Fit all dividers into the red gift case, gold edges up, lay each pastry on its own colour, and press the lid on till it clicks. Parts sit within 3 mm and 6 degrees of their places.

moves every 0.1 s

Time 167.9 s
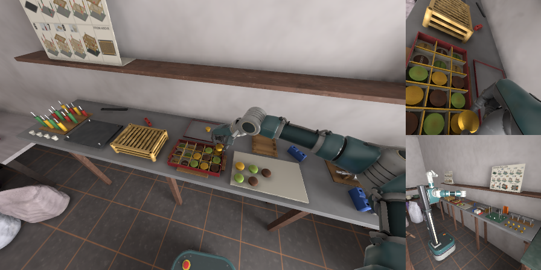C546 R519615352500600500427500568017t515524624i515568625m507544566r490542558l479541553e602562286 E509546

R446498513
R446499513e460499530
R448500512
R457504510
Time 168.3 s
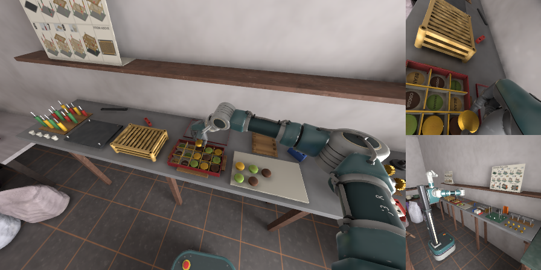C546 R496615358500600500427500568017t515524624i515568625m507544566r490542558l479541553e585562300 E509546

R469508507
R484507503
R495502500
hold
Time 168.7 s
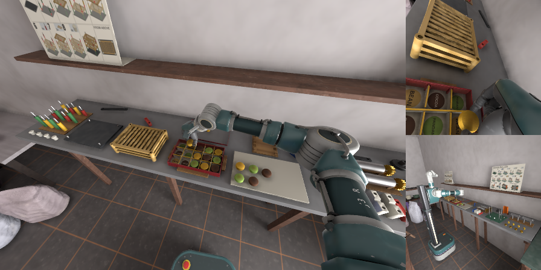C546 R488617360500600500427500568017t515524624i515568625m507544566r490542558l479541553e578564303 E509546

hold
R499503499
R498506499
R498508498
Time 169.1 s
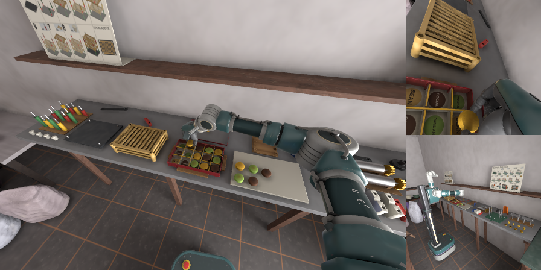C546 R488619360500600500427500568017t515524624i515568625m507544566r490542558l479541553e578565303 E509546

R498507498
hold
R499500499
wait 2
Rt500503499i500497499
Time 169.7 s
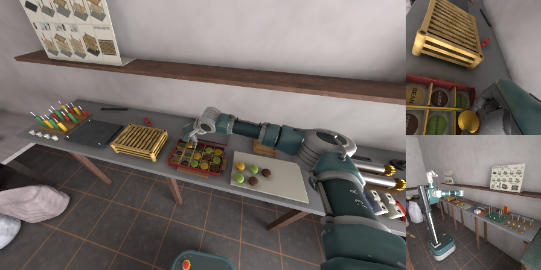C546 R488621360500600500427500568017t515524624i515568625m507544566r490542558l479541553e578566303 E509546

Rt501500500i500499500
Rt500499500i500501500
Rt500498500i500502500
Rt499498500i500503500
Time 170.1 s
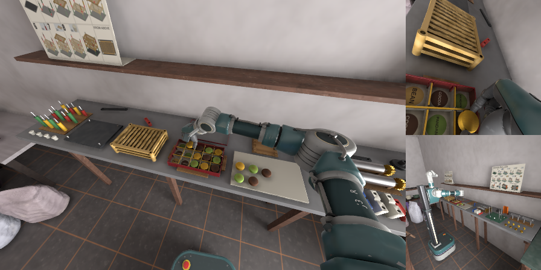C546 R488620360500600500427500568019t515523624i515570625m507544566r490542558l479541553e578566303 E509546

Rt500497500i500503500
Rt500496500i500506500m500500503r500499502l500500502
Rt500496500m500500506r500498504
Rr500500504l500499505
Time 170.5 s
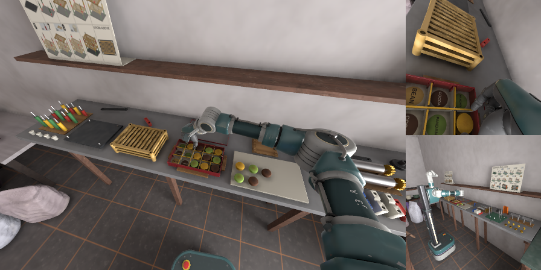C546 R488620360500600500427500568026t515519624i515575625m507544569r490541560l478540554e578566303 E509546

Rm500500505r500500504
R502495498r499501503l500499504
R507487496500501500500r499500502
R518485491r500500502
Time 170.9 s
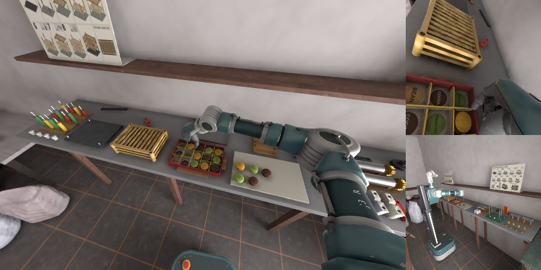C546 R490618359499600500427499568027t515518624i515576625m507544573r490542564l478539559e579565302 E509546

R533492484500502500500m500500501l501500501e532492484
R544498479500504500500r500499501
R547499477500504499500r500499501
R546499477500503499500
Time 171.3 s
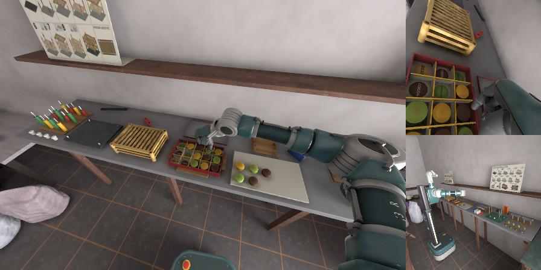C546 R507616351500600501430499572028t515518624i515576625m507544574r490541565l479539560e595562293 E509546

R545499478499503500500
R546499478499503500500
R546499478499503499500e534493461
R546499478500503499500e531491459
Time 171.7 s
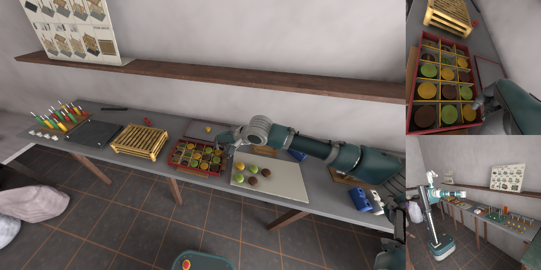C546 R527615342500600501434499575028t515518624i515576625m507544574r490541566l479539560e611561277 E509546

R546499478500504500500
R546499478499504500500
R546500478499503500500
R540503480500503500500
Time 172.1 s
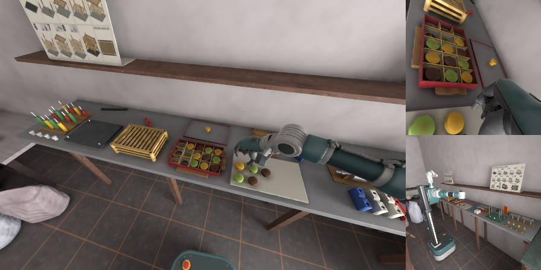C546 R548615332499600501438499578028t515518624i515576625m507544574r490541566l479539560e622559257 E509546

R530508485
R518508491499501499500
R507504496499501499500
hold
